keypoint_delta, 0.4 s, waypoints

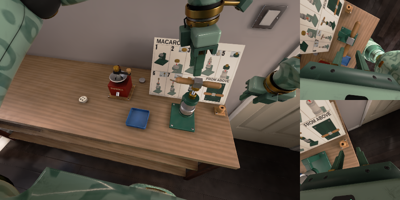R 393 373 301, 13 94 32, 94 -1 -34, 38. L 132 215 293, 19 98 3, -1 3 -100, 36. Base. Camera 1382, 0 78 62, 100 0 0

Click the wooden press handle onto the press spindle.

R499500500500499500500499500 L396475465538495556467493531 B500500500
